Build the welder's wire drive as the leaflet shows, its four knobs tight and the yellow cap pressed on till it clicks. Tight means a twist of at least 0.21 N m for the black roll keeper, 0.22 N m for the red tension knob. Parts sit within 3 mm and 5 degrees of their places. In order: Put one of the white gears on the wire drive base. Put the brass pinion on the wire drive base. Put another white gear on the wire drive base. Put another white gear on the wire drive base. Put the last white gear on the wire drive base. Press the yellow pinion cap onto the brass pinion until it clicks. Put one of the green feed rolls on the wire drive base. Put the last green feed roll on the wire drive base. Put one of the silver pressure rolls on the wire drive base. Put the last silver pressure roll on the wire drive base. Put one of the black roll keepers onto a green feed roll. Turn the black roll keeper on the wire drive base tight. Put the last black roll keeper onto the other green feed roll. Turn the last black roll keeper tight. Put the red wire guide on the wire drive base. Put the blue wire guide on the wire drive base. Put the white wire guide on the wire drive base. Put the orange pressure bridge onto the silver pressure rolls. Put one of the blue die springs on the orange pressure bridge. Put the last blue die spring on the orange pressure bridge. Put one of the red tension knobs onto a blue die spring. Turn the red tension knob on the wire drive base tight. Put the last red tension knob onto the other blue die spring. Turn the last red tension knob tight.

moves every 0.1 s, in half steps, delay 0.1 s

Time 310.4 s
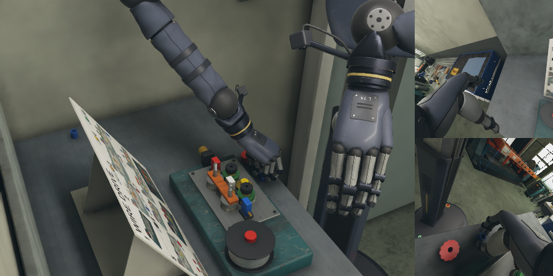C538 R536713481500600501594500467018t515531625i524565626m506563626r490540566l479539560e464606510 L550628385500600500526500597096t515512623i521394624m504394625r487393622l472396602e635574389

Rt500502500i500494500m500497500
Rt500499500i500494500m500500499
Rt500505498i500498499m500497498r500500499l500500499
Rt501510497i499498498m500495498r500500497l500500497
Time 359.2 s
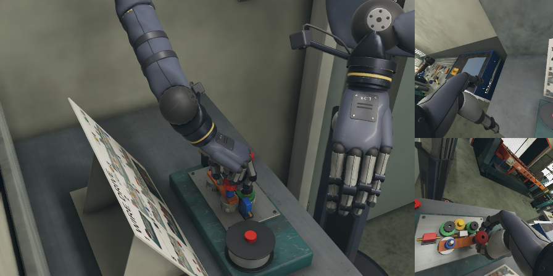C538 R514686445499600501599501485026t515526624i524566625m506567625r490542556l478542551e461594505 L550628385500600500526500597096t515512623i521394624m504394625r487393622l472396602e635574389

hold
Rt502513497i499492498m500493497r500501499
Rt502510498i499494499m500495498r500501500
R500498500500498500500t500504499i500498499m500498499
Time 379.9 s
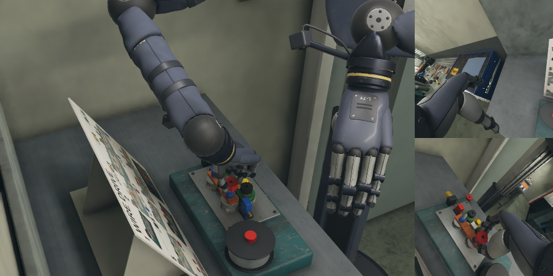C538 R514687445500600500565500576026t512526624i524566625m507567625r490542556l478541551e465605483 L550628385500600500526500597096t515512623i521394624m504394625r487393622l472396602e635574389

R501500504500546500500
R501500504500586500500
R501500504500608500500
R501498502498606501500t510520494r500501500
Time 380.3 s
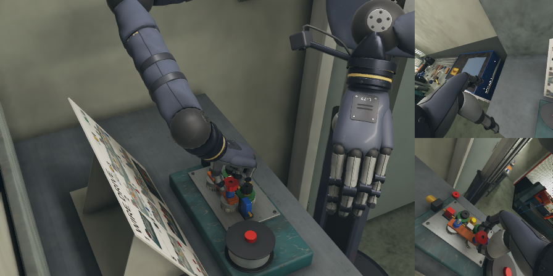C538 R514687445500600501590500544026t512526624i524566625m507567625r490542556l478542551e463603490 L550628385500600500526500597096t515512623i521394624m504394625r487393622l472396602e635574389

R501498502497568499500t513521494m499491497
hold
R501500497500506500500t515521494m499489496
hold
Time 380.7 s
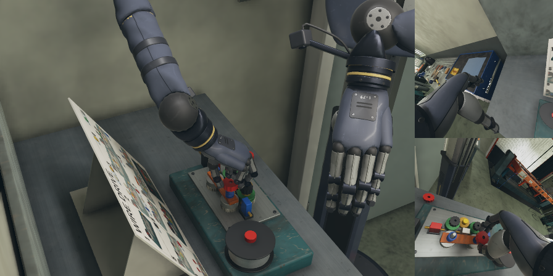C538 R514687446500600500600500506026t510526624i524565625m507568625r490543556l478542551e461598500 L550628385500600500526500597096t515512623i521394624m504394625r487393622l472396602e635574389

hold
Rt511516496i498493498m499492497
R501500502500500500500t503505499i499497499m500498499
R501500502500498500500t499499500i500501500m500501500
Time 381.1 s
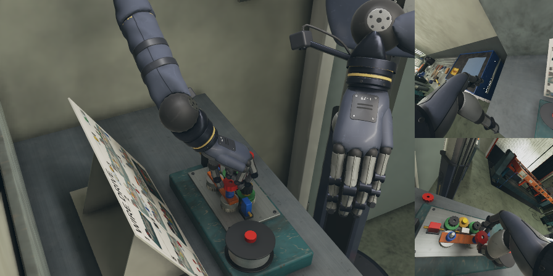C538 R514687445500600500600500506026t512526624i524566625m507567625r490543556l478542551e461598500 L550628385500600500526500597096t515512623i521394624m504394625r487393622l472396602e635574389

R501500502500494500500t499498500i500502500m500503500
R501500502500478500500t500497500i500503500m500504500
R500500500500466500500t506508499i499497499m499497499r500497510l501497509
R502500499500476500500t506519496i498491498m499491498r500498507l501498507
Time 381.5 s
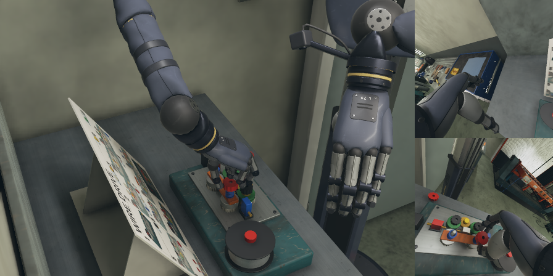C538 R514687445500600500598500517032t510523624i524569625m507571625r490543556l478542551e462599499 L550628385500600500526500597096t515512623i521394624m504394625r487393622l472396602e635574389

Rt506529492i498486497m499486496r500499503l500499503
R503498501500502500500t504526492i498488497m500489496r500500497l501500498
R503498501500504500500t505530490i498486496m500488496r500500497l501501498
R503500501500504500500t505533487i498484495m500486495r500500497l501501498
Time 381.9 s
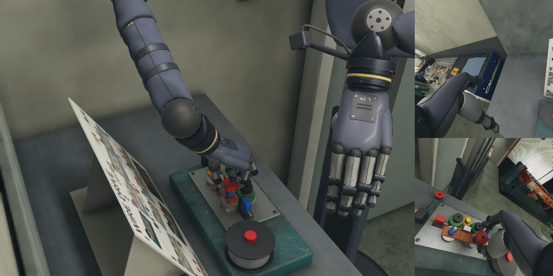C538 R514687445500600500597500523025t512526624i524566625m506567625r490540561l479539555e462600497 L550628385500600500526500597096t515512623i521394624m504394625r487393622l472396602e635574389

R503500501500508500500t506537484i497482494m499484493l500500498
R503498501500524500500t507541481i497481493m499482492r500501497l500500498
R503498501500540500500t508542480i496480492m499481491l500500498
R502498499500550500500l500501498
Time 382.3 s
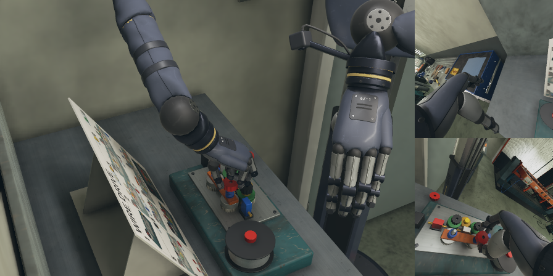C538 R514687445500600500599500512024t509527624i525565625m506567625r490541558l479540553e462599499 L550628385500600500526500597096t515512623i521394624m504394625r487393622l472396602e635574389

R502498499498552501500t512542480r499501499
R503498497498552501500
R502498495498548501500t518541480i497482493m499479490r499501499l500501499
R500498494500532500500t522541481r500501499
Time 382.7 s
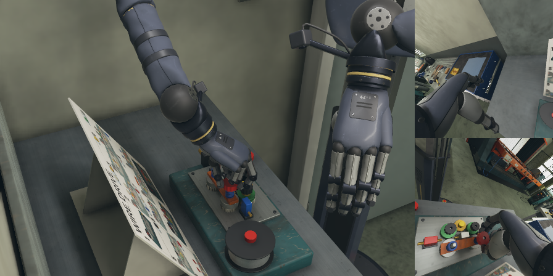C538 R515687446500600501597500476022t501528622i523563624m507568625r490542557l478541551e461595505 L550628385500600500526500597096t515512623i521394624m504394625r487393622l472396602e635574389

hold
R498498494498504501500t525541480i497484494m497478490
hold
Rt526542479
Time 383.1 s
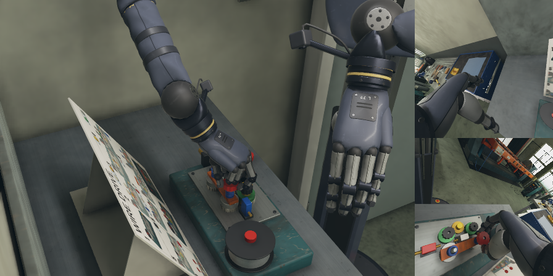C538 R515687446500600501595500468022t501528622i524562624m507568625r490543556l478542551e461594507 L550628385500600500526500597096t515512623i521394624m504394625r487393622l472396602e635574389

R500498496t519532488i497487495m500484493
R500498496500500500500t506511498i499495498m501495498
R501498497500496500500t498499500i499500500m501502501
R501498497499494503500t498498500i499501500m501503501
